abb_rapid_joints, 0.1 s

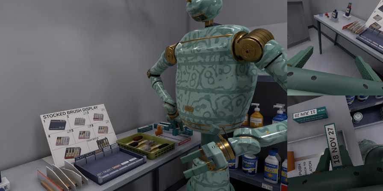R joints -16 71 -71 128 56 -86 79, -75 -338 912, -50 -15 -86, -27 96 -1, 25. L joints -25 38 -9 114 73 -20 138, 368 238 1004, 76 -50 -41, -58 -81 -8, 110. Torso joints 519. Base. Camera 817 759 1338, -49 -86 -14, -87 50 -3
T_ROB_R: MoveAbsJ [-15.9,71.1,-70.5,127.9,56.2,-85.7,79.0], vmax, fine, tool0;
T_ROB_R: g_MoveTo 25.3;
T_ROB_L: MoveAbsJ [-24.8,38.5,-8.6,114.3,73.3,-20.0,138.1], vmax, fine, tool0;
T_ROB_L: g_MoveTo 110.0;
Set_torso [519.2];
Set_base [0.0,0.0,0.0];

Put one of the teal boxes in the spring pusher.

T_ROB_R: MoveAbsJ [-15.6,68.5,-70.7,124.6,55.8,-85.3,77.8], vmax, fine, tool0;
T_ROB_R: g_MoveTo 0.0;
Set_base [0.1,0.2,0.0];
